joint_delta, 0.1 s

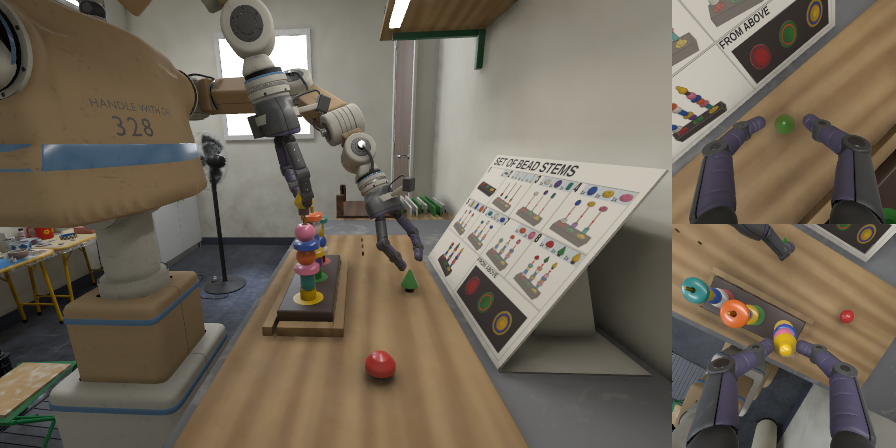R joints 120 14 -103 114 -69 9 -103, 380 -94 220, 23 11 -97, 42 -91 0, 22, tips 0 -19 146, 0 20 146. L joints 95 -3 -125 61 -31 2 -146, 568 0 81, 42 -35 -84, -64 -76 0, 44, tips 0 30 146, 0 -30 147. Torso joints 506. Base. Camera 465 -577 300, -6 97 -25, 100 6 -2

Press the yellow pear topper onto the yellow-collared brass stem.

R494499497501502493501485t500518492i500472488 L500500500500500500500501t500500500i500500500 B500500500
